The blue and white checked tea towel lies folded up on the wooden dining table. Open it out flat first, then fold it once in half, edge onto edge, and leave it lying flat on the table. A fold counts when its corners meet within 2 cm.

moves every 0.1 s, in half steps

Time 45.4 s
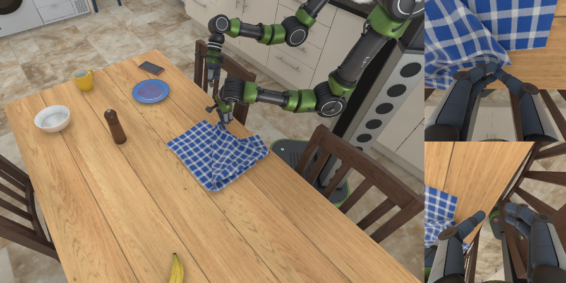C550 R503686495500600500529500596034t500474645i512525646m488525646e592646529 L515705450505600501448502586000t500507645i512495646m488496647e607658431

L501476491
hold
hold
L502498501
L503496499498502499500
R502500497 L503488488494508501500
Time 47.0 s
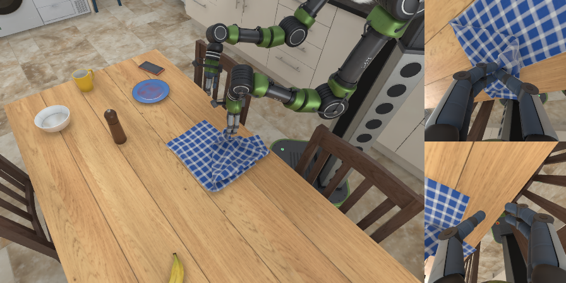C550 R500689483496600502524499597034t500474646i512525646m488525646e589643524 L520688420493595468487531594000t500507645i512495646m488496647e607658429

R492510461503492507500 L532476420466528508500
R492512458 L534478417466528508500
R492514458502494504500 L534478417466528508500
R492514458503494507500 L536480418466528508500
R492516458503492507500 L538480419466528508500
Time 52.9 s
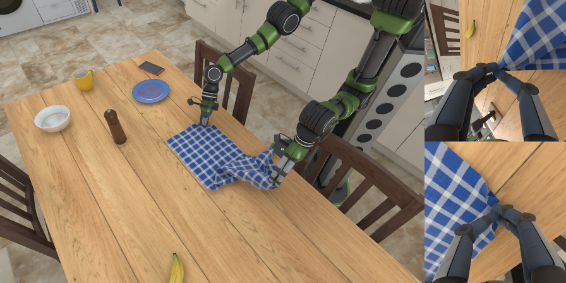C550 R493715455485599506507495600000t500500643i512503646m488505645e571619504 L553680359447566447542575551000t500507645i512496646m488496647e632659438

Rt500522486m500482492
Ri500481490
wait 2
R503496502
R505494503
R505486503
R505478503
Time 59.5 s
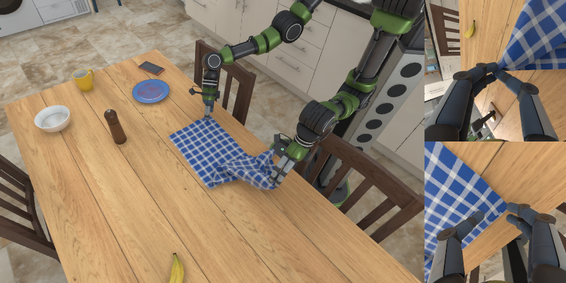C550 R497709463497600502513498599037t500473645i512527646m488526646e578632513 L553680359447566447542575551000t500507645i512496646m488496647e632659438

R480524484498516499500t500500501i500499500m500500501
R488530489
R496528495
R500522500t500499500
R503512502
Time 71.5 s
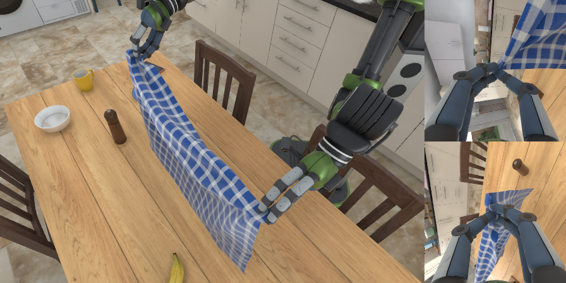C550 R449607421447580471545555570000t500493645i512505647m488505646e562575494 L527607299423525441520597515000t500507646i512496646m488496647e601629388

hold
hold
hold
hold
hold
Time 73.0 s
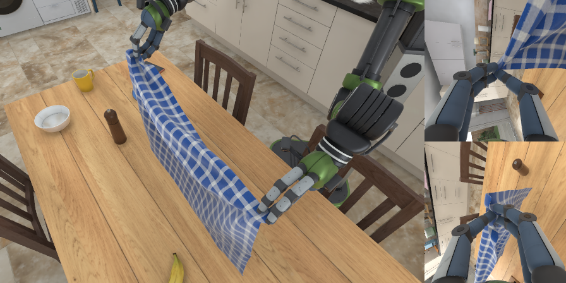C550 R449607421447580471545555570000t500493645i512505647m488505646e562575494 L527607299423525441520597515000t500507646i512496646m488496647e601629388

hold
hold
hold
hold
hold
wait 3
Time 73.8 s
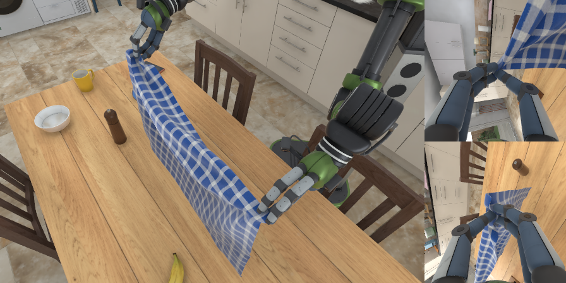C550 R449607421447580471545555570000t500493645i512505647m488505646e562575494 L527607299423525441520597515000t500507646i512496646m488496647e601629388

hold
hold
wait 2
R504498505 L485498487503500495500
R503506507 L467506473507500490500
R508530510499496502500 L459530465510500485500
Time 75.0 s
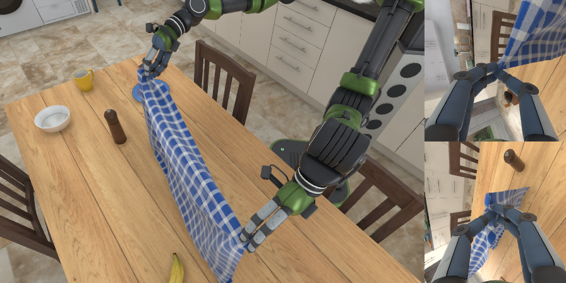C550 R453626425449580467539555574000t500493645i512505647m488505646e564587499 L521626294428544446535590527000t500507646i512496646m488496647e597625385

R538610530505492496500 L534610525512500486500
R539604529510496492500 L542608531512500486500
R542600531517500490500 L554602539513500485500
R545594533521500487500 L562594544511500483500
R549584535521496487500 L572584551511500483500
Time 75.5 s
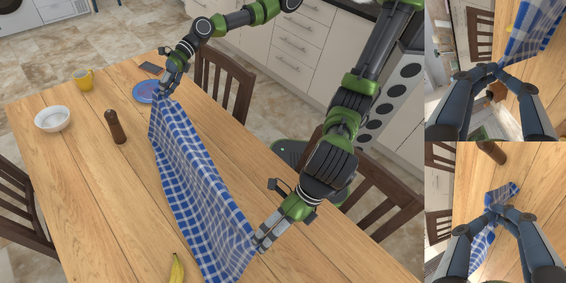C550 R462652432456586474540545580000t500493645i512504647m488505646e568596501 L532652301435558451546582535000t500507645i512496646m488496647e602631393

R551576539521494487500 L579576558512500486500
R554568541523490487500 L581568562512500486500
R554566541525490488500 L583566563513500485500
R554566541525488488500 L584566562512500482500
R554566541525488488500 L583566563512500482500
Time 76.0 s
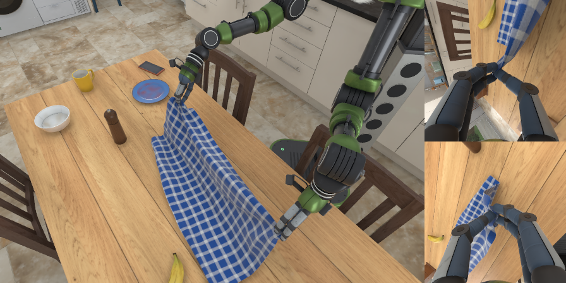C550 R473668441466593487537526589000t500493645i512504646m488505646e573604504 L550668315442569456555572542000t500507645i512496646m488496647e611637404

R554564541525488488500 L583566563512500482500
R556564543525488488500 L584566564512500482500
R557564544527490489500 L584564564511500481500
R561564546526490491500 L586562565510502478500
R561562549526490494500 L586562565510502475500
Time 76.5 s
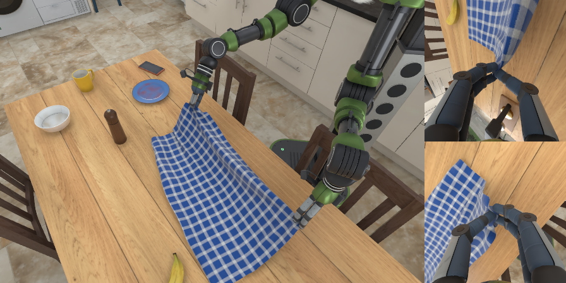C550 R485683450474597503530506595000t500493645i512504646m488505646e578611506 L568683328453580463565560547000t500506645i512496646m488496647e619641417

R561562549526490494500 L584562564510502475500
R560558548525490495500 L580558564507502476500
R556554545523490494500 L575554560508502477500
R552550540522492496500 L568548553507502478500
R546544536519492496500 L561544546506502480500
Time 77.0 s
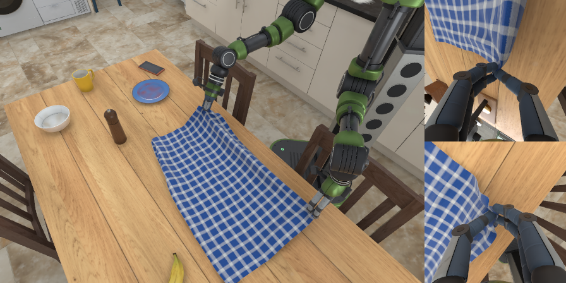C550 R497695460477596518523487596000t500493645i512504646m488505646e586619509 L585696341468589468575545549000t500506645i512496646m488496647e624642428

R540538530517494497500 L552538540504502483500
R531532526512494496500 L542534534505502486500
R520534516 L525532520506500487500
R510538507 L512538508509498487500
R504546501502500501500 L498544499510498485500
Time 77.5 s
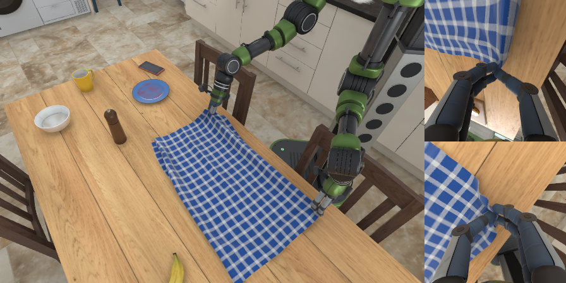C550 R502704464479595524520480596000t500493645i512504646m488505646e589621510 L592704346478594473579534551000t500506645i512496646m488496647e626642432

R499548497 L495550497511498483500
R501544498496498499500 L493544496510498485500
R502536501491498499500 L497536498509498487500
R502526504487496498500 L498524499507500490500
R501518506485496497500 L500516500506500492500
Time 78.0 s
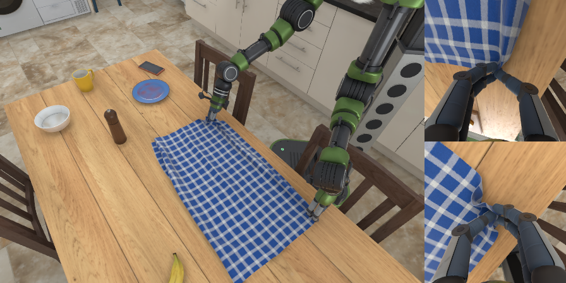C550 R502712463479596521519483597000t500493645i512504646m488505646e584617508 L590713345487597479582523553000t500506645i512496646m488496647e622642424

R501510506485494497500 L502510501504500493500
R501508503485496497500 L502510501
R501506503489496498500 L502510501502500497500
R502504501491498499500 L500506500
L502502501501500498500
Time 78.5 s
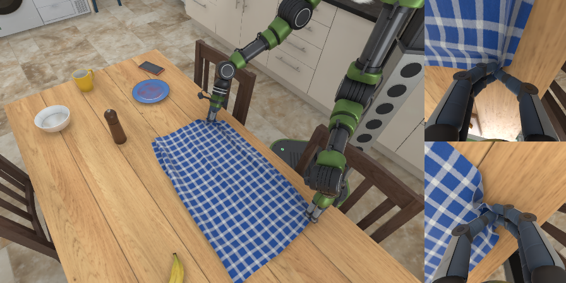C550 R502715463480597510515493599000t500493645i512504646m488505646e582617510 L590715345491598481582518554000t500506645i512495646m488496647e621642422

L501500503
hold
hold
L502500501
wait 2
R502498501
R499500502
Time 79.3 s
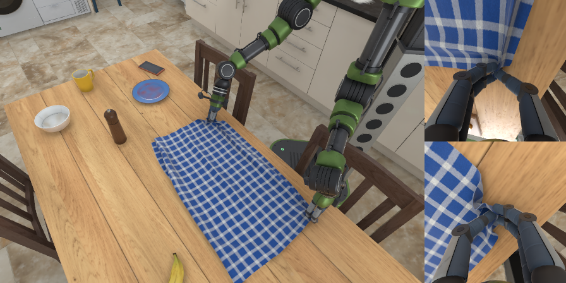C550 R502715463480598510515493599000t500493645i512504646m488505646e583617510 L590715345491598482582518554000t500506645i512495646m488496647e620641421

hold
hold
hold
hold
R500488500499502502500 L497488498498498503500
R496476495496504502500 L491476496494498508500
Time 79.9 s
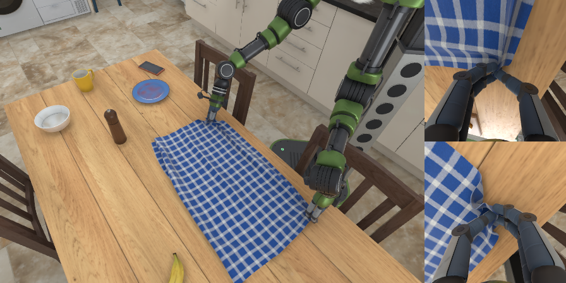C550 R501714463480598509516494599000t500493645i512504646m488505646e582616510 L590714345490598481582519554000t500506645i512495646m488496647e620642422

R488452489492510504500 L480454491489496517500
R478430485490514508500 L473432487482496524500
R473412482483520510500 L463414480477496530500
R466402479478522512500 L457404478475500534500
R462402477474520509500 L450404474476502535500
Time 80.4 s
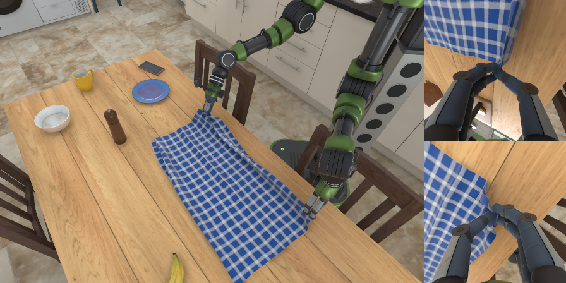C550 R495698459475597501528506596000t500493645i512504646m488505646e588622513 L582698341472590467575542551000t500506645i512495646m488496647e623642427

R457404474476516508500 L446404469479502534500
R451404469477512509500 L439406461482502534500
R445400463479508510500 L434402455485502533500
R444400462479506510500 L428402453488502533500
R442400461479506510500 L426402452488502533500
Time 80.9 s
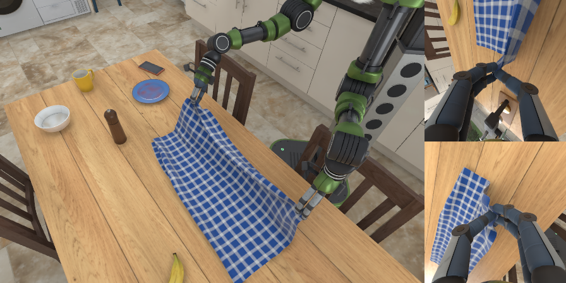C550 R483677451468594487535524591000t500493645i512504646m488505646e585620513 L567677331451576457562565544000t500506645i512496646m488496647e622642424

R441402462479506510500 L426404452486502532500
R441402462481506511500 L426402452486502532500
R440402464481506511500 L426402452487502527500
R441402462481506511500 L424404451486502524500
R439402461479506513500 L424404451484500523500
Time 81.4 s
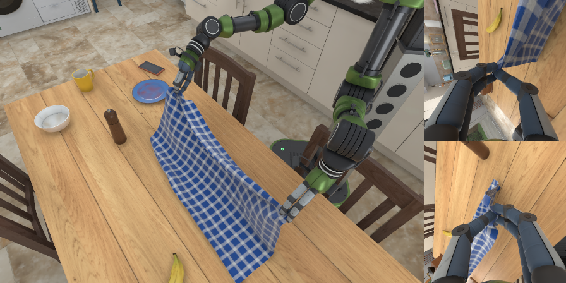C550 R469656442461589475536540584000t500494645i512504646m488505646e577611509 L549656320436560451548580536000t500506646i512496646m488496647e616640413

R441402462479506513500 L424404451484500523500
R441400462479506513500 L426402452485500522500
R443400464481506511500 L428400453485500519500
R444396465482504512500 L431396456485500519500
R449392465481502514500 L434392458485500519500
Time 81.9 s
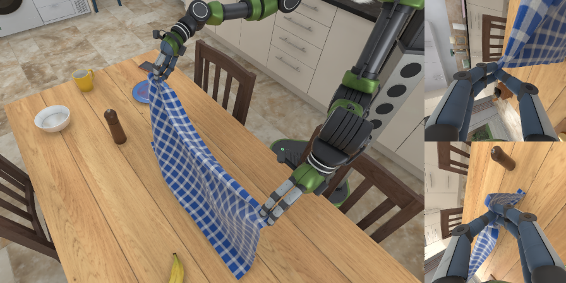C550 R456634433452580465535554576000t500494645i512504646m488505646e568598505 L532634310429544445535590527000t500506646i512496646m488496647e607636401

R454386469481498514500 L440388460486500517500
R456384473481498514500 L447386464488500514500
R461388476486500517500 L451388469491500513500
R465396476489504519500 L456396473491500513500
R472406477493508522500 L461406476492500512500
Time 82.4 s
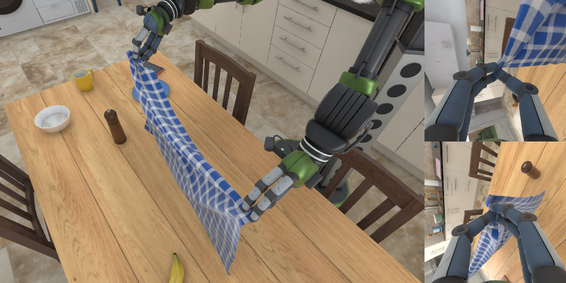C550 R445611427443569457528566569000t500494645i512505646m488505646e561583502 L520611302425532442525595520000t500507646i512496646m488496647e598628389

R477416480495510521500 L469418479492502509500
R484432484498508518500 L475432483493500507500
R489446488498506513500 L482448488496500507500
R494462494499506509500 L486462493497500505500
R498474499500504507500 L491474496
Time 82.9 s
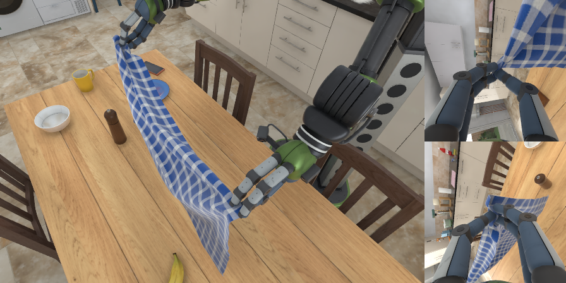C550 R440599423434562459524570567000t500494645i512505646m488505646e559574498 L515599298423527441521596516000t500507646i512496646m488496647e592622383

R503482502 L496482499498500503500
L502490501499500502500
L503496502
hold
hold
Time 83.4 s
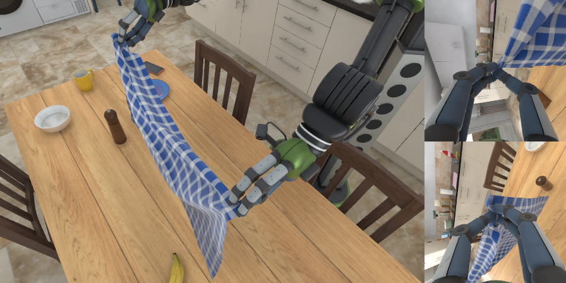C550 R440597422432561459523570567000t500494645i512505646m488505646e559573498 L514597298423525441520597515000t500507646i512496646m488496647e592622382

hold
hold
hold
hold
R507496504
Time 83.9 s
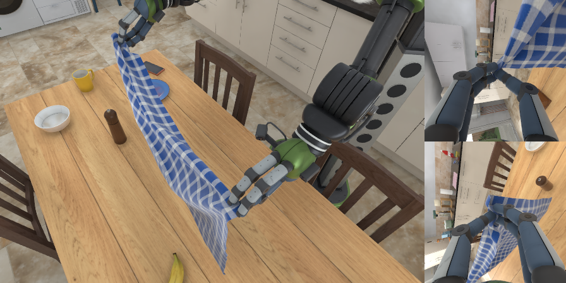C550 R440597422432561459524570567000t500494645i512505646m488505646e559573498 L514597298423525441520597515000t500507646i512496646m488496647e592622382

hold
hold
hold
hold
hold
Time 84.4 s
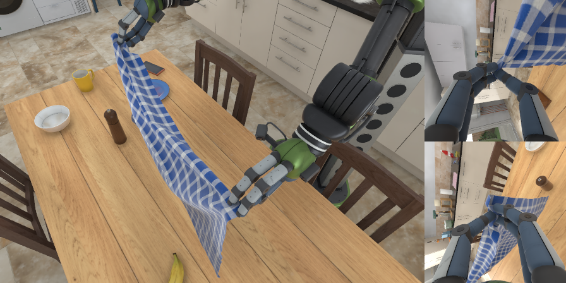C550 R440597422432561459524570567000t500494645i512505646m488505646e559573498 L514597298423525441520597516000t500507646i512496646m488496647e592622382

hold
hold
hold
hold
hold
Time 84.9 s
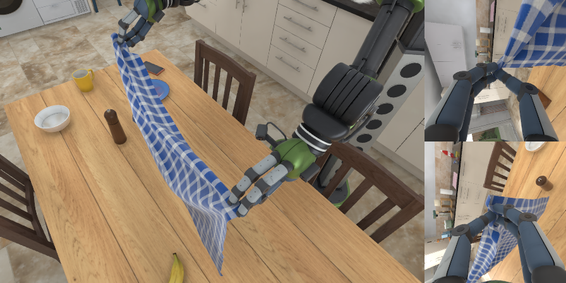C550 R440597422432561459524570567000t500494645i512505646m488505646e559572497 L514597298423525441520597515000t500507646i512496646m488496647e592622382

hold
hold
hold
hold
hold
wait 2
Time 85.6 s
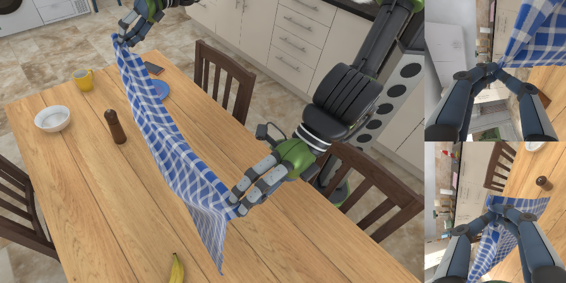C550 R440597422432561459524570567000t500494645i512505646m488505646e559572498 L514597298423525441520597515000t500507646i512496646m488496647e592622382

hold
hold
hold
hold
hold
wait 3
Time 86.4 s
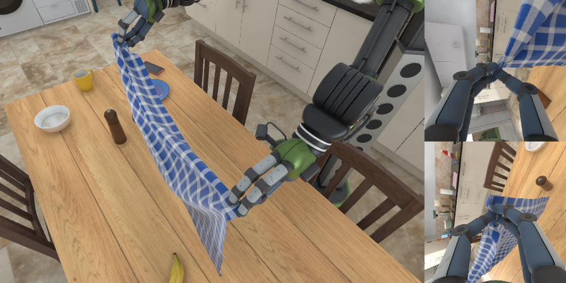C550 R440597422432561459524570567000t500494645i512505646m488505646e559573498 L514597298423525441520597515000t500507646i512496646m488496647e592622382

hold
hold
hold
hold
hold
R508500506 L496494495
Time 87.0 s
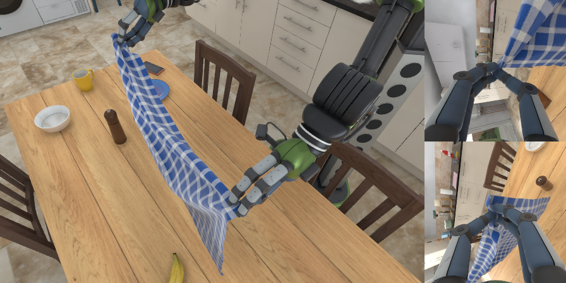C550 R440597422432561459524570567000t500494645i512505646m488505646e559573498 L514597298423525441520597516000t500507646i512496646m488496647e592622382

R510502507 L489492488
R510504507 L483490482
R510506507 L482490480
R510506507 L482488480
R510506507 L483488482
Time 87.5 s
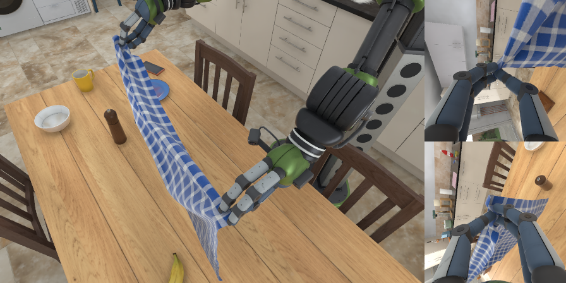C550 R440599423432561459524570567000t500494645i512505646m488505646e560575498 L510596294423525441520597516000t500507646i512496646m488496647e589618379

R510504507 L485488483
R510502507 L486490485
hold
R509498504 L497494498
L502498501
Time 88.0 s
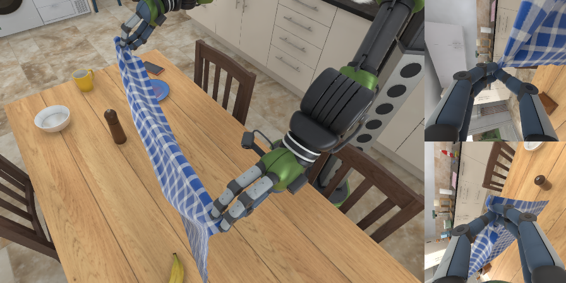C550 R441600423432561459523570567000t500494645i512505646m488505646e560576498 L507594291423525441520597516000t500507646i512496646m488496647e587616377

hold
hold
hold
hold
R507500504 L503500502
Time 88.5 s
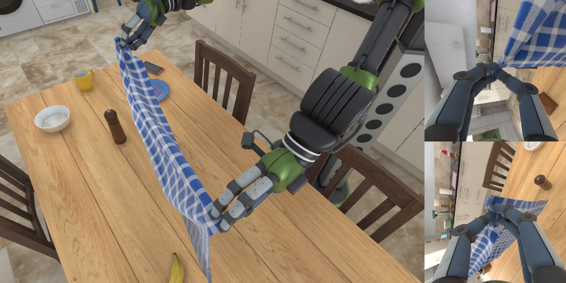C550 R441600423432561459524570567000t500494645i512505646m488505646e560576498 L507595291423525441520597515000t500507646i512496646m488496647e587616377

R507512504e498510499 L503512502e497514498
R508530506e498530499 L503530502e497532498
R508548506e498544499 L503550502e498548499
R507556504e498544499 L502558501e501552503
R507556504e498542499 L502556501e501552503
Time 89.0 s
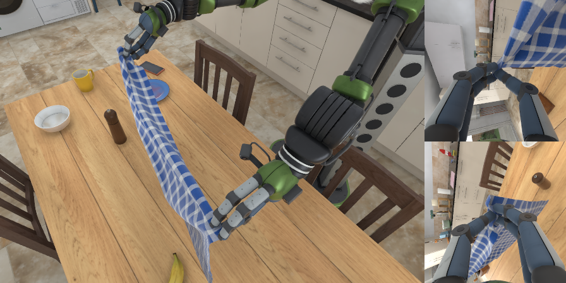C550 R441610423432561459524570567000t500494645i512505646m488505646e560583498 L507604291423526441520597516000t500507646i512496646m488496647e587623377

R507548504e498542499 L503550502e500548500
R507538504e498544499 L503538502e495544497
R507522504e498538499 L505522503e494534494
L503508502
hold
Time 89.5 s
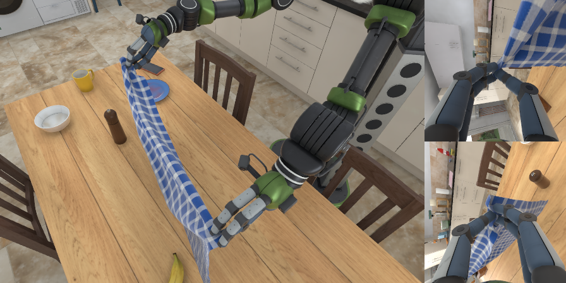C550 R440616423432561459524570567000t500494645i512505646m488505646e560592498 L507611291423525441520597515000t500507646i512496646m488496647e587632377

hold
hold
hold
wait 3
R508496506 L503496502
hold
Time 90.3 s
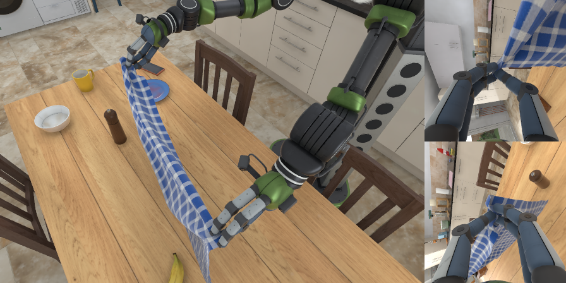C550 R441616423432561459524570567000t500494645i512505646m488505646e560592498 L507611291423525441520597516000t500507646i512496646m488496647e587632377

hold
hold
hold
hold
R523504513501500498500 L522508515
R539516524501502496500 L543522529
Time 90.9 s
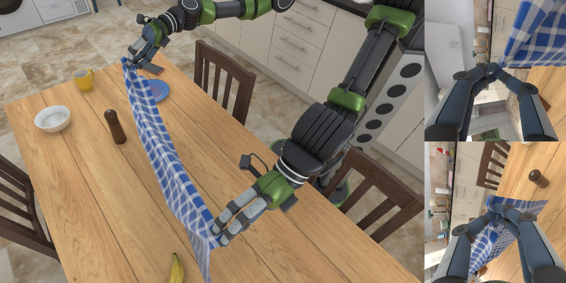C550 R442617424433562460524570567000t500494645i512505646m488505646e560594498 L508612292423525441520597516000t500507646i512496646m488496647e587632377

R561538539503504492500 L567546543
R574556548505506489500 L581566552501500498500
R579578551510506485500 L582586553502500497500
R576592549512506482500 L576600552504500493500
R571600545516502477500 L570608547507500490500
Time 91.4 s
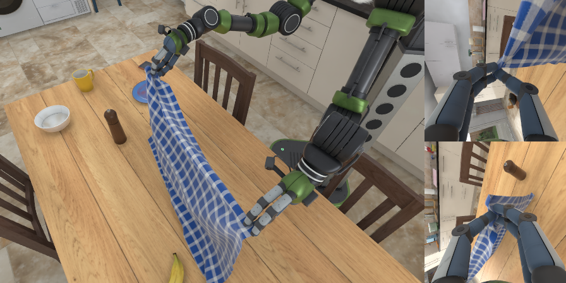C550 R457633433438571466533563570000t500494645i512505646m488505646e572619504 L525629302424529442523596517000t500507646i512496646m488496647e599645389

R569604544518496473500 L568610546511500488500
R568600546519492472500 L570604547512500486500
R571594548519490472500 L573596549511500483500
R571588548522488471500 L575592550511500481500
R573586549522486471500 L576592549510498478500
